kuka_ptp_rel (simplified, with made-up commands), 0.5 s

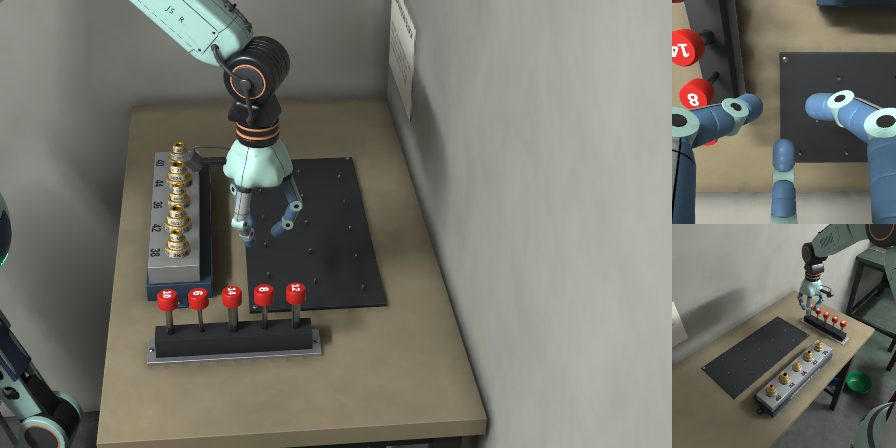R joints 0 32 90 0 53 -82, 531 2 145, -2 0 -100, 14 99 0, 36, tips 0 -26 146, 23 13 147, -22 13 146. Torso joints 292. Base. Camera 1002 -1280 1028, -22 81 -54, 96 27 1

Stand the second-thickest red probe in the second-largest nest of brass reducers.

PTP_REL {A1 5.14, A2 11.14, A3 -18.08, A4 0.78, A5 6.45, A6 -5.56}
GRIP(36.2)
